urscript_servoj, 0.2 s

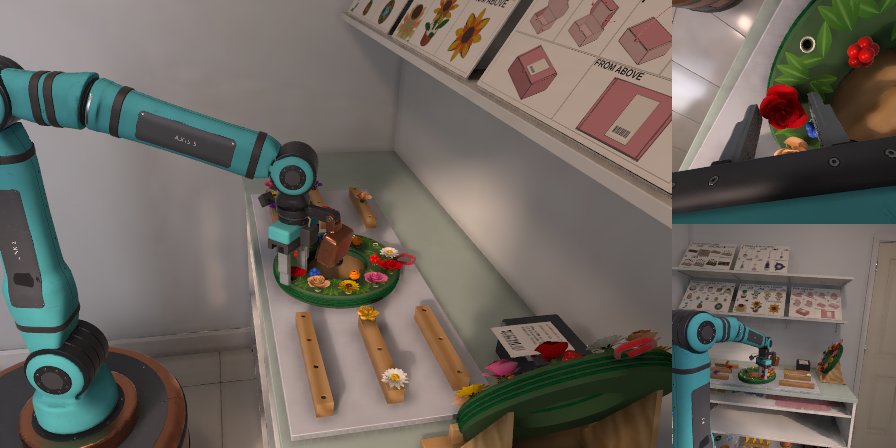R joints 1 -8 114 0 74 29, 568 -12 899, 0 0 -100, 50 86 0, 50. Base. Camera 629 -953 1499, 2 89 -46, 100 0 4
servoj([0.0234, -0.1327, 1.9900, -0.0005, 1.2834, 0.5053])
rq_move(140)
set_base([0.000, 0.000, 0.0000])

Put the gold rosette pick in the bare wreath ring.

servoj([0.0360, -0.1265, 1.9409, -0.0005, 1.3274, 0.4621])
